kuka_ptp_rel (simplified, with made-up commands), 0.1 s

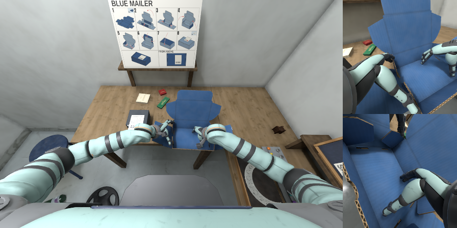R joints 18 39 -47 109 41 -76 59, 380 -150 20, -10 -4 -99, 93 34 -11, 81, tips 13 -11 103, 18 89 104, 3 90 105. L joints 32 35 -63 105 36 -49 99, 385 -8 67, -16 -62 -77, -99 11 11, 81, tips 13 31 89, 19 -111 89, 3 -110 91. Torso joints 359. Base. Head 0 52. Camera 79 1 662, 59 0 -80, 0 -100 0

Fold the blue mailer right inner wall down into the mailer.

L: PTP_REL {A1 -0.89, A2 0.07, A3 0.08, A4 0.84, A5 -0.74, A6 -0.45, A7 0.31}
L: SET_index({index_x -1.0, index_y 1.6, index_z 1.2})
